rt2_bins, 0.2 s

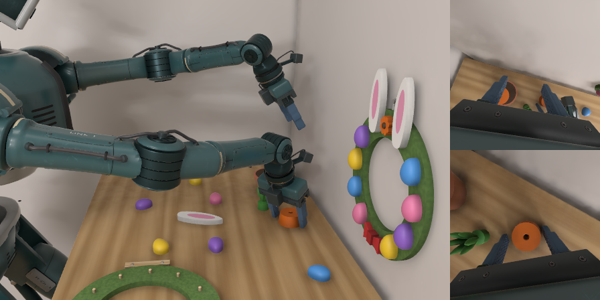R 651 -15 815, 26 23 -94, 67 -74 0, 69. L 692 119 1020, 50 3 -86, 7 -100 0, 71. Base. Camera 384 -919 1317, 11 94 -33, 99 -12 0

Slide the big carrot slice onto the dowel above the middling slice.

0 128 128 128 128 127 129 100 128 128 128 128 128 128 91 128 128 128
